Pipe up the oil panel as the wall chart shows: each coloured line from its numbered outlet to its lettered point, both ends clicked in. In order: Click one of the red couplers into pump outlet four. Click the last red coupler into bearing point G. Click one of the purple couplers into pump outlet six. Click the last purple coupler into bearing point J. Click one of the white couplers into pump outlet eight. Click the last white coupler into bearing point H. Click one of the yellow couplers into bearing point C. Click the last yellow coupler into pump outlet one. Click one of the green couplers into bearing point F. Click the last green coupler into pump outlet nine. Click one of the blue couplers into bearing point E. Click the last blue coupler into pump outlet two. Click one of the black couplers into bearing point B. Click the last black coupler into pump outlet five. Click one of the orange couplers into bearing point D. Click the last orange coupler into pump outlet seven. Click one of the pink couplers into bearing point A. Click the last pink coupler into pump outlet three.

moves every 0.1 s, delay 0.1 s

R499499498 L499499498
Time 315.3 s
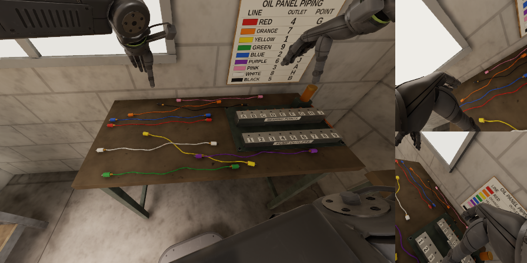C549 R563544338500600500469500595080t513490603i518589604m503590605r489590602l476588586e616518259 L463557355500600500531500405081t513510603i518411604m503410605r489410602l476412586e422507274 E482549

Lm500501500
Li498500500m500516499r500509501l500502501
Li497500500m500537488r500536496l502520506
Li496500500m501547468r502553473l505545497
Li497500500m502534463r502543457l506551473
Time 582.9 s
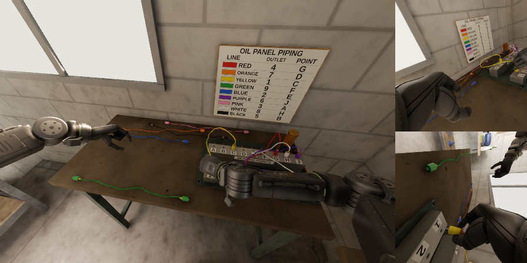C542 R513623334520572567405497532004t513527604i514551606m506537553r492536547l482535543e600587287 L432601343547588498454523414017t513481605i513440605m505464562r492466555l482467550e373556256 E500542

Rm500500501r499500500
hold
R501501500502500500500t501511497i501489496
R502503501504500499500m500500499
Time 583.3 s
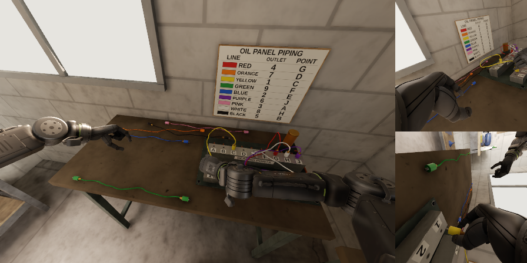C542 R513623334520572567405497532004t513527604i513550606m506537554r491536547l482535543e600587287 L432601343547588498454523414017t513481605i513440605m505464562r492466555l482467550e373556256 E500542

R503506501506500498500
R503507502507500497500t501507498i501493498e498505499
R503507502507500497500t501506498i501494498m500500501r500500501l500500501e498504499
R502507502m500500502r500499502
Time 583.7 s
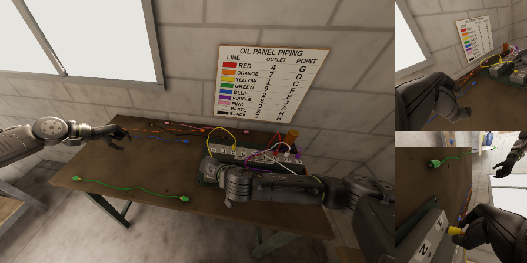C542 R513625335521567571405497531004t513527604i513550605m506537553r491536547l482535543e600588286 L432601343547588498454523414017t513481605i513440605m505464562r492466555l482467550e373556256 E500542

R501506501m500500503l500499502
R501505500
R501503499497500501500
R501501500491500503500
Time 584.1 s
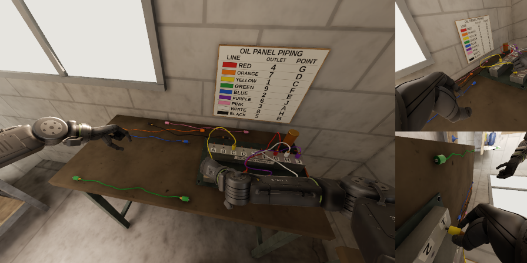C542 R514627336522564573405497531005t513526604i513550605m506537555r491535549l481534545e600589286 L432601343547588498454523414017t513481605i513440605m505464562r492466555l482467550e373556256 E500542

R501500501485500505500
R502499501482500506500t501507499i501492498l501500500
R502498501481500507500t501508498i501491497m500500499
R502498501481499507500t502510498i502490497r500501499l501501499
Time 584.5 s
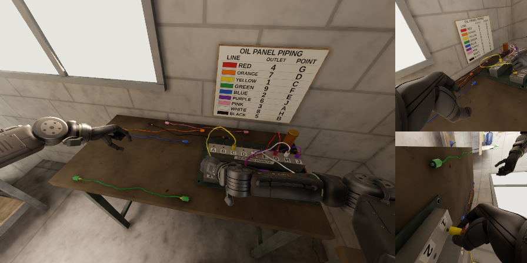C542 R514628336519577562405498532004t512527604i513551606m506537556r491535549l482534545e601585287 L432601343547588498454523414017t513481605i513440605m505464562r492466555l482467550e374556256 E500542

R502498501481499507500t502511497i502488496m500500498r500501498
R502498501481499507500t503512497i502487496l500501499
R502499501480500507500t503510497i502488496m500500498l500500499
R501499502480500507500t501512497i502487496l500500499
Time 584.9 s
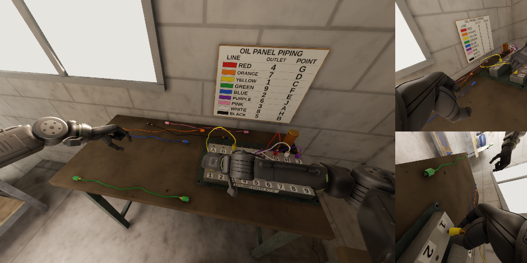C542 R514628336512589544405497531004t512527604i513550606m506537554r491536548l482535544e602580289 L432601343547588498454523414017t513481605i513440605m505464562r492466555l482467550e373556256 E500542

R501499501484500505500t501511497i502488496
R501499500490500503500t501512496i502487495
Rt502513496i502486495
hold
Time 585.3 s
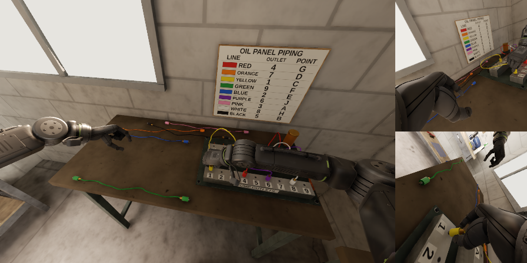C543 R514628336507596528405497532004t511527604i513550606m506537553r491536547l482535543e602577290 L432601343547588498454523414017t513481605i513440605m505464562r492466555l482467550e373556256 E500542

hold
hold
hold
hold
R501497502t503511497i502488496
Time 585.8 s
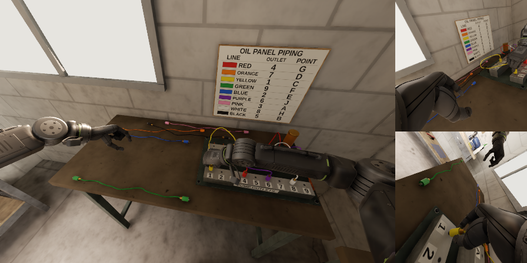C543 R514628336507596527405497532004t511528604i513550606m506537553r491536547l482535543e602577290 L432601343547588498454523414017t513481605i513440605m505464562r492466555l482467550e373556256 E500542

R502495505t503510497i502489496
R503494510t502508498i501491498e498491505
R503497514t501505499i501494499m500500501r500500501l500500501e497493505
R503502515m499500503r500499502l501499502
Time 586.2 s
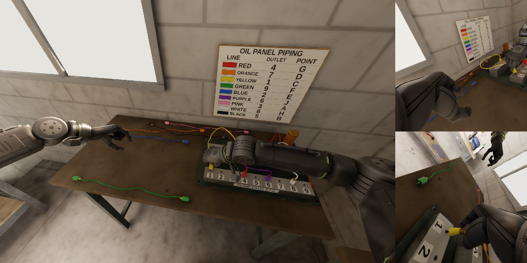C542 R514626339507596527405498532004t512527605i513551606m506537553r491536547l482535543e601576290 L432601343547588498454523414017t513481605i513440605m505464562r492466555l482467550e373556256 E500542

R503507513i501493498
R503512509m500500503r500499502
R502515504
R501517500
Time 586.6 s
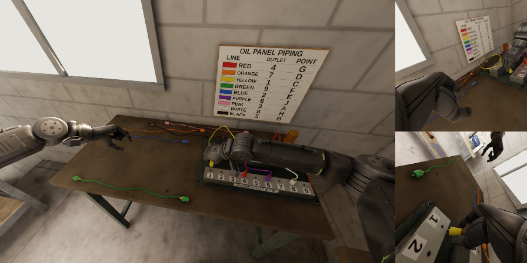C542 R515630343507596527405498532004t512527605i513550606m506537556r492535550l482534545e600577291 L432601343547588498454523414017t513481605i513440605m505464562r492466555l482467550e373556256 E500542

R501515498
Rt501505499l500500501
R501504499
Ri500499500
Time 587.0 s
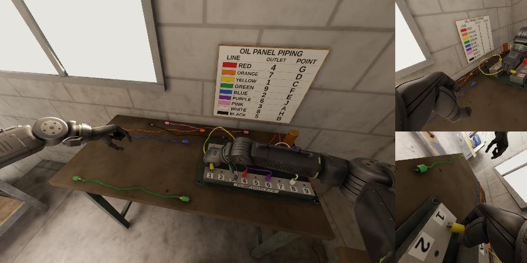C542 R515634343507596527405498532000t513532604i514544604m506537557r491534550l482534546e600579291 L432601343547588498454523414017t513481605i513440605m505464562r492466555l482467550e373556256 E500542

R500500499
Ri500498500
Rt500502499
hold
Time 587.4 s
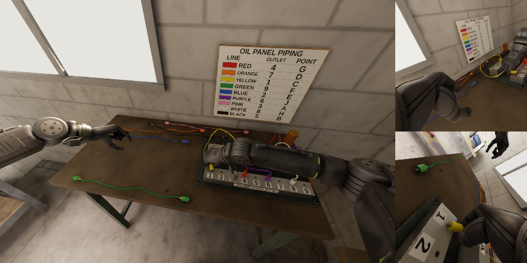C542 R515634343507596527405498532000t513532604i514544605m506537557r491534550l482534546e599579291 L432601343547588498454523414017t513481605i513440605m505464562r492466555l482467550e373556256 E500542

Ri500498499
Rt500502500
hold
hold
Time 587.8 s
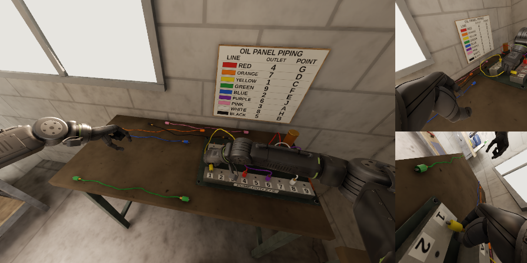C542 R515634343507596527405498532000t513533604i514543604m506537557r491534550l482534546e599579291 L432601343547588498454523414017t513481605i513440605m505464562r492466555l482467550e373556256 E500542

R498493500497501501500
R493488500493502502500
R486483502488503504500
R480483504485504505500
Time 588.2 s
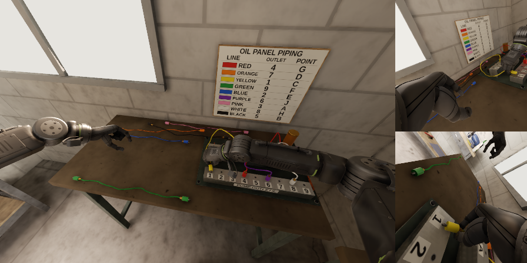C542 R513631343505598521406498534000t513533604i514544604m506537557r491534550l482534546e598578293 L432601343547588498454523414017t513481605i513440605m505464562r492466555l482467550e373556256 E500542

R475486506483505506500t500500501i500501501m500499506r500499505l500499504
R472491507482506506500t500503501i500499501
R471496508482507507500i500498500
R471500508482507507500t500506500i501495499
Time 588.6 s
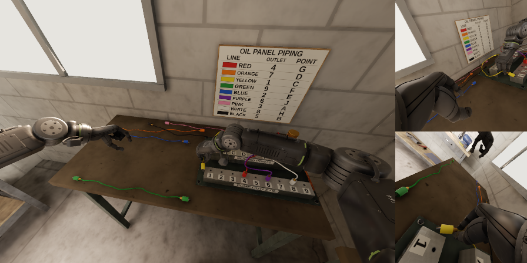C542 R505628345500600503408499539000t513533605i514545606m506536562r492533555l482533549e592577297 L432601343547588498454523414017t513481605i513440605m505464562r492466555l482467550e373556256 E500542

R472505509482507508500t500507499i501498499
R473509510482507509500t500507498i501493498m500500499
R476514510483507509500t500508497i501492497m500500498r500500498l501500498
R479518510485507509500t500509497i501491497m500500497
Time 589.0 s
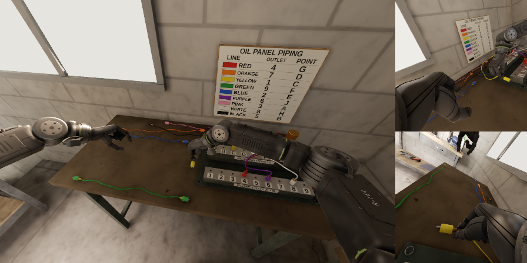C543 R494631348489597479412500547000t512535605i514544606m506536562r492534555l482533549e579581302 L432601343547588498454523414017t513481605i513440605m505464562r492466555l482467550e374556256 E500542

R482522511486506509500t501510497m500500497r500500497
R486524511488506508500t501510497i502490497m500500497l500500498
R490524509490505507500t501511497i502490496m500500497r500500498
R493521507492504505500t501513496i502489496r500500498l500500498
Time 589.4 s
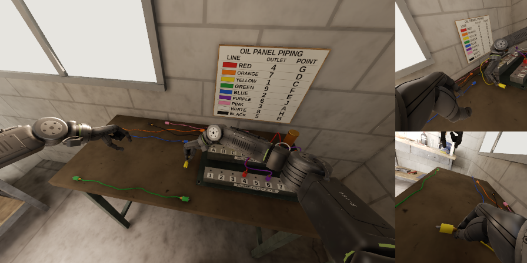C543 R488638351478591465415500553000t513535606i515543605m506536558r492533552l482533547e569588302 L432601343547588498454523414017t513481605i513440605m505464562r492466555l482467550e374556256 E500542

R496514504i501488496m500500497r500500498l501501498
Rr500500498
Rt502512496i502490496m500500498r500501498l500501498
Rt502511497i502491497m500501499
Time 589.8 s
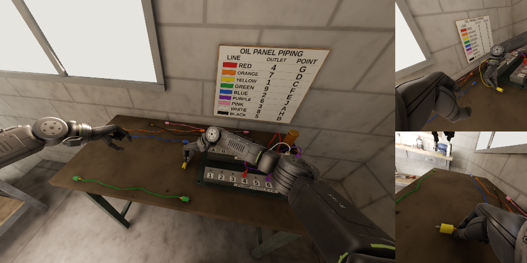C542 R487642353475589462416500555000t512536605i514543605m506536555r492534549l482534545e565590302 L432601343547588499454523414017t513481605i513440605m505464562r492466555l482467550e374556256 E500542

Rt501508498i501493498m500501500r500501500l500501500
Rm500500501l500500501
Rm500500502r500501501
Rt501509497i501492497
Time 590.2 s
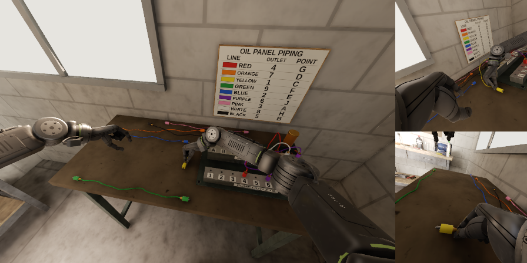C542 R487642353475589462416500555000t512535606i514543605m506537555r492534549l482534545e565590302 L432601343547588498454523414017t513481605i513440605m505464562r492466555l482467550e374556256 E500542

Rt501510497i501491497
Rt501509497i501492497
Rt501511497i501491497
Ri502490496m500500499
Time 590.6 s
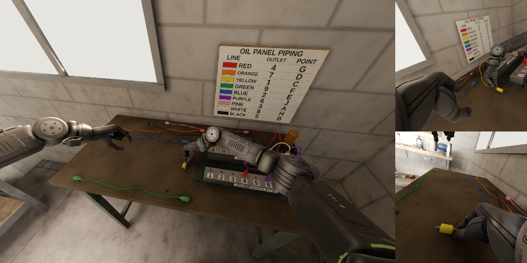C542 R487642353475589462416500555000t512535606i514543605m506537556r492535550l482534545e566590302 L432601343547588498454523414017t513481605i513440605m505464562r492466555l482467550e374556256 E500542

Rt502513496i502489496r500500499
Rt502513496m500500498l500500499
Rt502511496i502489496r500501498
Rt501508497i501492497r500500499
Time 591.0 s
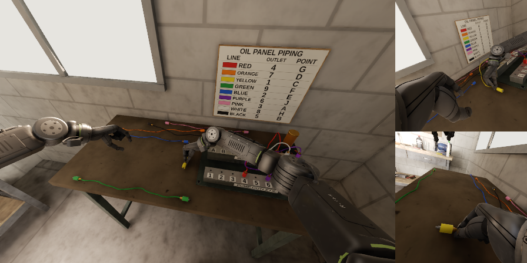C542 R487642353475589462416500555000t512536606i515543606m506537555r492535549l482534544e565590302 L432601343547588498454523414017t513481605i513440605m505464562r492466555l482467550e374556256 E500542

Rm500500501r500500501l501500501
hold
Rt501511497i501492497m500500502
Rt501510497i501493497
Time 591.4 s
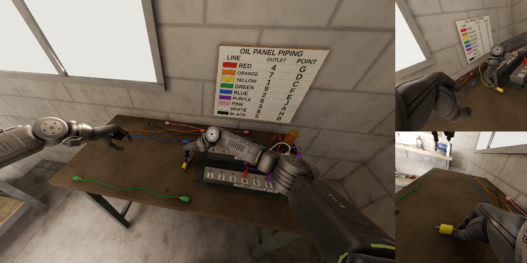C543 R487642353475589462416500555000t512534606i514542605m506537556r492535550l482534545e566590302 L432601343547588498454523414017t513481605i513440605m505464562r492466555l482467550e374556256 E500542

hold
Rt501511497i501492497
Rt501509498i501494498r500499501l500500501
R501502499t501499499i500503500m500499503r500500502
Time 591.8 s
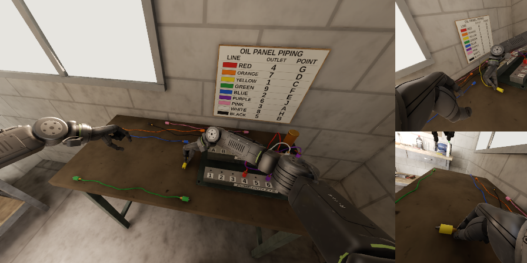C542 R487642353475589462416500555000t512535606i514542605m506537557r492535550l482534545e566590302 L432601343547588498454523414017t513481605i513440605m505464562r492466555l482467550e374556256 E500542

Rt501488499i499514500m500500504r500500502l500500503
Rt501484499i499517500m500500505r500500502
R501502498t500483499i499516499l500500502
Rt499485499i499511499r500500502e500498501
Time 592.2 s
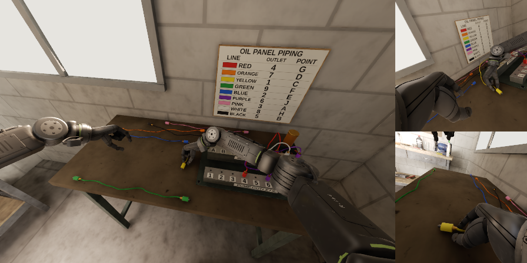C542 R487642353475589462416500555010t514524604i513556605m506537562r492535553l482534548e565590302 L432601343547588498454523414017t513481605i513440605m505464562r492466555l482467550e374556256 E500542

Rt498489499i499507500l500500501
Rt498492499i499506500
Rt499499500r500499502l500499501
Rt500509500i500497500m500500499r500499501
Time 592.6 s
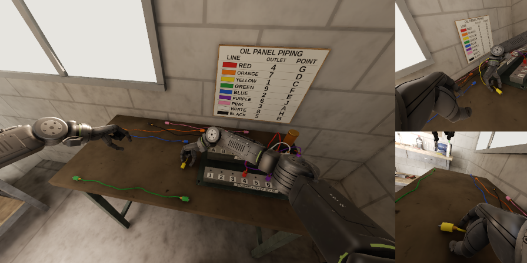C542 R487642353475589462416500555023t513514603i513561604m506537562r492535554l482534549e566590303 L432601343547588498454523414017t513481605i513440605m505464562r492466555l482467550e374556256 E500542

R501498499t501515499i501491499m500500497r500500498l500500498
R501493498t500516498i501489498l501500498
R501486498499499501500t500510498m500500497
R502480498499498501500t499492502i499506502m499500503r500500502l500499502
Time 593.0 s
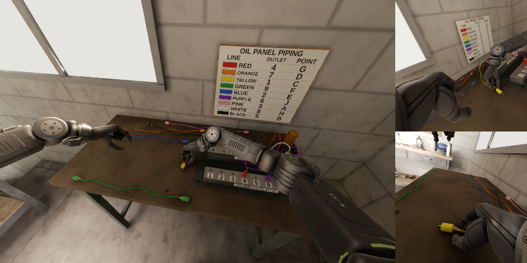C543 R487640352475589462416500555002t513530602i514552603m506537559r492535553l482533548e566589303 L432601343547588498454523414017t513481605i513440605m505464562r492466555l482467550e374556256 E500542

R502478499498497502500i499508502m499499503r500500502l500500501
R503478500498496502500l500500502
R503483500498496502500m500500501r500499501
R502489500
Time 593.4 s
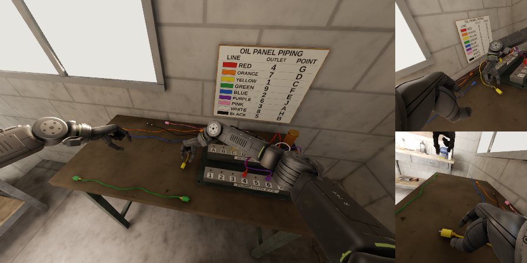C543 R487633353475588459414500551016t512519605i513559605m505536562r492534555l482533550e567586304 L432601343547588498454523414017t513481605i513440605m505464562r492466555l482467550e374556256 E500542

hold
hold
hold
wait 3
R496507497500495500500t501502499i500501500
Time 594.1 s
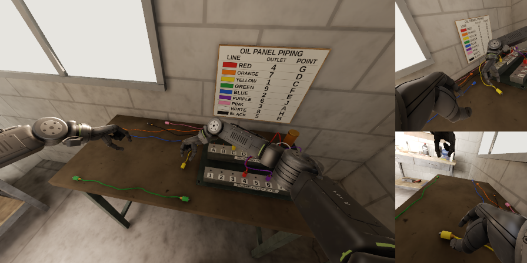C543 R487632353475587458414500550017t512519605i513560605m505536562r492533555l482533550e567586304 L432601343547588498454523414017t513481605i513440605m505464562r492466555l482467550e374556256 E500542

R492514494499491500500t501507499i501496500m500500499l500500499
R491518492499491500500t500502500i500499500m501500500l500499500
R493517491t500501500m501500500l500499500
R496514491t500505499i500495499m500500499r500501499l500500499
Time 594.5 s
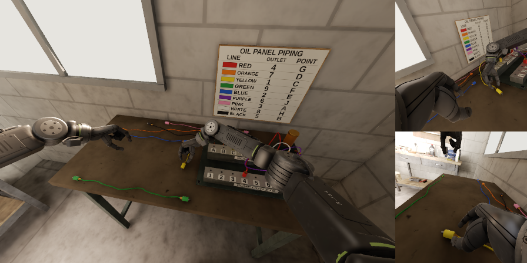C543 R485638351479587455410500543012t513522604i513559605m506536562r492533555l482532550e561588304 L432601343547588498454523414017t513481605i513440605m505464562r492466555l482467550e374556256 E500542

R498511493t500501500i500499500m499500500r499500500l500501500
R499507495t500504499i500496499m499500500r500500499l500501500
Rt499496501i499502501m500500501r500500501l500500501
hold
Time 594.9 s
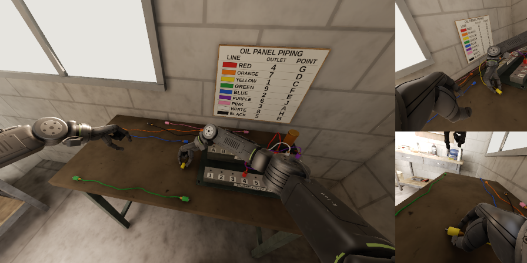C543 R484641349479587455409500542008t513525604i513555604m505536562r492534555l482533550e560590303 L432601343547588498454523414017t513481605i513440605m505464562r492466555l482467550e374556256 E500542

Rt500496501
R501499498
hold
hold
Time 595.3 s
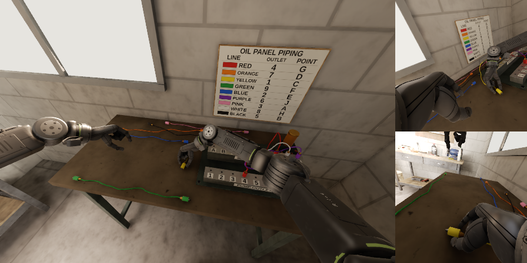C543 R484641349479587455409500542013t513521605i512558606m505536562r492534556l482533550e560590303 L432601343547588498454523414017t513481605i513440605m505464562r492466555l482467550e374556256 E500542

hold
Rt500506500i501494500
hold
Rt500506500i501494500
Rt500505500i500494500
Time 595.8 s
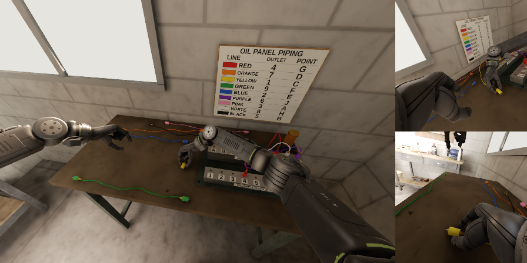C543 R484641349479587455409500542006t513526605i513553606m505536562r492534556l482533550e560590303 L432601343547588498454523414017t513481605i513440605m505464562r492466555l482467550e374556256 E500542

Rt500502499i500497499
Rt501506498i501493498m500500499r500500499l500500499
Rt501511496i502489496m500500497r500500497l501500498
Rt501513496i502488496
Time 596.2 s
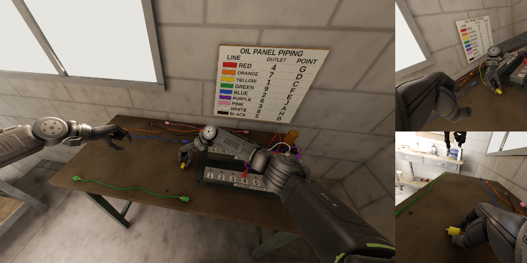C543 R484641349479587455409500542004t513527605i513551606m505537562r492534555l482533550e560590303 L432601343547588498454523414017t513481605i513440605m505464562r492466555l482467550e374556256 E500542

Ri502487496m500500497l501500498
Rm500500497r500500498l501500498
Rr500500498
Rm500500497r500500498l500500498
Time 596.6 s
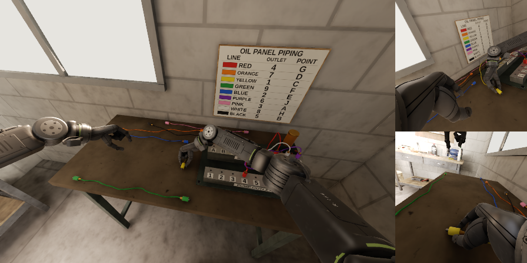C543 R484641349479587455409500542004t513527604i514551606m505537558r492534552l483533547e560590303 L432601343547588498454523414017t513481605i513440605m505464562r492466555l482467550e374556256 E500542

hold
Rm500500497r500500498l500500498
hold
Rt502513496m500501498r500500498l500501498
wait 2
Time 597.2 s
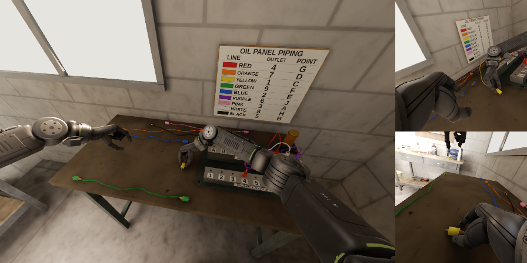C543 R484641349479587455409500542004t513527604i514551606m506538553r492534549l482534544e560590303 L432601343547588498454523414017t513481605i513440605m505464562r492466555l482467550e374556256 E500542

Rt501506498i500494498
Rt499500500i500499500m500499500r500500501l500499501
Rt500499500i500501500
Rt500499500i500502500
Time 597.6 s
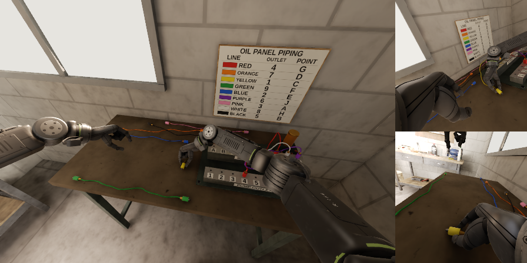C543 R484641349479587455409500542006t512526605i514552606m506537553r492533549l482533544e560590303 L432601343547588498454523414017t513481605i513440605m505464562r492466555l482467550e374556256 E500542

Rt500498500i500502500
Rt500498500i500502500
Ri500502500m500500501
Rm500500505r500500503l500500501
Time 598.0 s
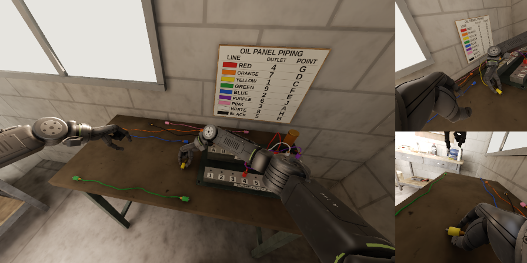C543 R484641349479587455409500542009t512524605i514554606m506537553r492533549l482533545e560590303 L432601343547588498454523414017t513481605i513440605m505464562r492466555l482467550e374556256 E500542

Ri499501500l500501503
Ri499500499m500500505r500499503l500500503
Rm500500502r500500502l500500503
Rm500500502r499501503
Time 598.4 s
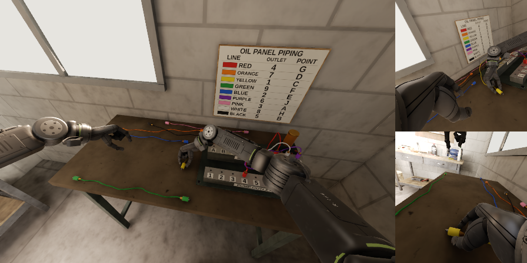C543 R484641349479587455409500542009t512524605i513555605m506536559r492533553l482533548e560590303 L432601343547588498454523414017t513481605i513440605m505464562r492466555l482467550e374556256 E500542

R501498499m500500502l500500502
hold
Rm500500502r500500501
hold
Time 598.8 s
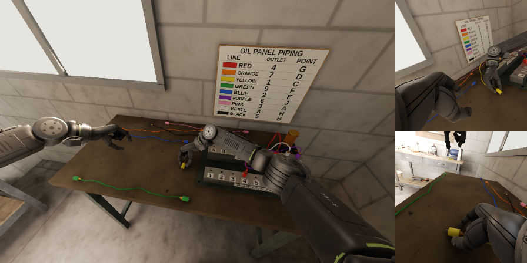C543 R484640349479587455409500542009t512524605i513555605m506536562r491534555l482533550e560590303 L432601343547588498454523414017t513481605i513440605m505464562r492466555l482467550e374556256 E500542

hold
Rt500505500i500496500
hold
Rt500505500i500496500
Rt500502499i500499499
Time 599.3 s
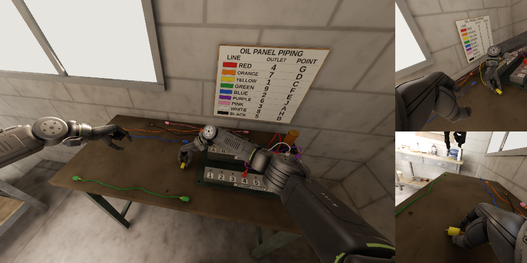C543 R484640349479587455409500542005t512526605i513553605m506536562r492534556l482533550e560590303 L432601343547588498454523414017t513481605i513440605m505464562r492466555l482467550e374556256 E500542

Rt501506498i501494498m500500499r500500499
Rt501510497i502490497m500500497r500500497l501500498
Rt501512496i502489496
Rm500500497
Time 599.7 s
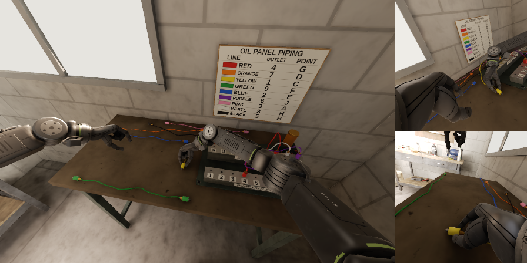C543 R484641349479587455409500542004t513528604i513551605m506536560r492534553l482533548e560590303 L432601343547588498454523414017t513481605i513440605m505464562r492466555l482467550e374556256 E500542

Ri501490497m500500497r500500498l501500498
Rr500500498
Rm500500497r500500498l500500498
hold
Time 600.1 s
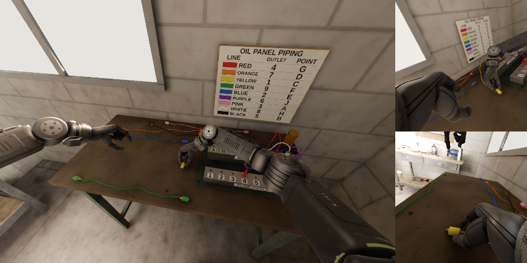C543 R484640349479587455409500542003t513528604i513552605m506537557r492534551l483533546e560590303 L432601343547588498454523414017t513481605i513440605m505464562r492466555l482467550e374556256 E500542

Ri502489496m500500497r500500498l500500498
hold
hold
R503484498506498498500t501510497i501490497m500501499r500501498l500501499
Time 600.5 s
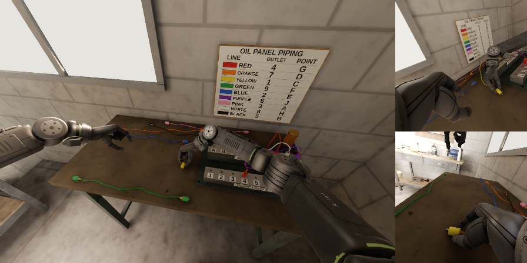C543 R484640349479587455409500542003t513528604i513552605m506537554r492533549l482533544e560590303 L432601343547588498454523414017t513481605i513440605m505464562r492466555l482467550e374556256 E500542

R505468497511497497500t501508498i501492498e522481506
R508456496517494497500t501504499i501496499
R511454496520493497500t501505499i501494499m500500501r500502500l500501500
R514457496522491498500t501506498i501494498
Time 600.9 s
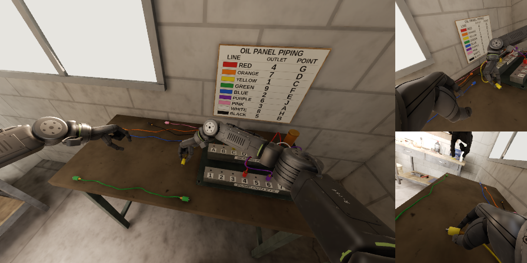C543 R486629349484594469407497537005t513527604i513552605m506537553r492535548l482534544e569583305 L432600343547588498454523414017t513481605i513440605m505464562r492466555l482467550e374556256 E500542

R516461497522491500500t501508498i501492498
R518465497522491501500t500509497i501491497
R519468497522491503500m500500499r499500499l500500499
R520471497522491503500
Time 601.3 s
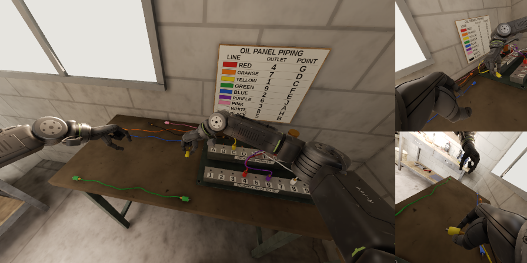C543 R491617349486599493404488526004t513528604i513552605m506537554r492536548l482535544e580577303 L432600343547588498454523414017t513481605i513440605m505464562r492466555l482467550e374556256 E500542

R521474495522491503500t501508498i501492498
R522477493523493502500t501505499i501495499m500500501l501500501e532492486
R523480491523496502500t501504499i501496499m499500502r500500502e534492483
R524485487523499499500m499500503r500499502l501499502
